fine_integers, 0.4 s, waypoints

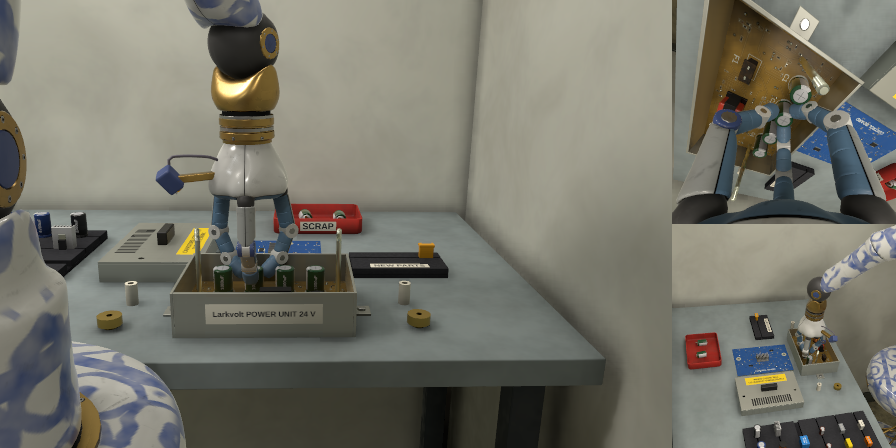R 440 -21 44, 1 -1 -100, 95 30 0, 17, tips 0 -15 145, 13 8 146, -16 9 146. Base. Camera -151 -278 274, 93 25 -26, 26 -97 2
43979,-2116,4399,18449,25250,-76,1661,0,-1515,14545,1274,803,14577,-1647,887,14617,0,0,0

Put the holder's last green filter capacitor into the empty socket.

43993,-2113,4360,18441,25276,-78,2273,0,-1796,14476,1581,876,14506,-1889,1044,14553,-16,3,0
